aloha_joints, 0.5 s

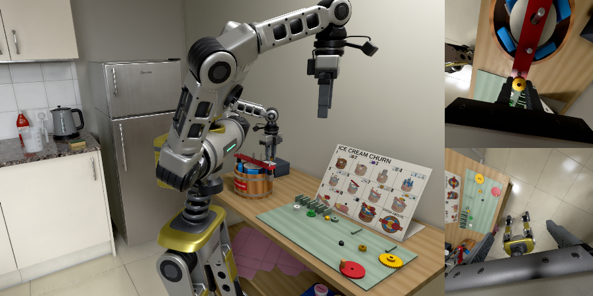R joints 158 11 -130 66 -25 106 -141, 391 -100 575, 0 0 -100, 0 -100 0, 110. L joints 69 139 -83 128 -82 75 139, 121 508 216, 0 0 -100, 49 87 0, 25. Torso joints 466. Base. Camera 442 -870 712, -36 88 -30, 93 37 -2
[1.211, 2.428, -1.456, 2.226, -1.428, 1.309, 2.428, 0.23, 2.750, 0.195, -2.272, 1.147, -0.437, 1.847, -2.462, 1.00, 0.466, 0.000, 0.000, 0.000]

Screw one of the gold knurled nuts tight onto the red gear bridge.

[1.224, 2.426, -1.471, 2.222, -1.441, 1.309, 2.432, 0.18, 2.750, 0.193, -2.271, 1.141, -0.436, 1.852, -2.463, 1.00, 0.465, 0.000, 0.000, 0.000]
